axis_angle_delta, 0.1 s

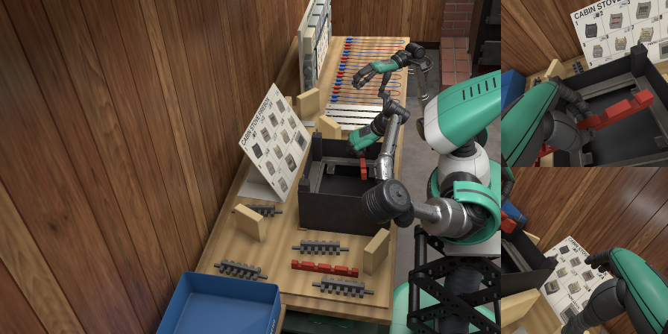R 362 -362 314, 47 33 -82, 68 46 57, 96, tips 15 -12 123, 21 106 124, 4 106 125, -13 107 122, -28 104 102. L 361 -24 285, -2 -25 -97, -98 -17 6, 10, tips 15 -32 124, 24 -57 126, 6 -57 125, -10 -42 56, -22 -42 51. Base. Camera 258 1339 1360, 26 -73 -63, -96 -25 -11

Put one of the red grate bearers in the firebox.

right position: 0.0 0.0 0.0; thumb: 0.0 0.0 0.0; index: 0.0 0.0 0.0
left position: -2.6 -2.3 -3.4; rotation: -0.07 0.07 -1.00 7.5; gripper: 0.0; thumb: 0.3 -2.6 -1.0; index: -0.3 1.3 -0.6; middle: -0.1 1.4 -0.7; ring: 0.0 0.0 0.0; little: 0.0 0.0 0.0
base: 0.0 0.0 0.0
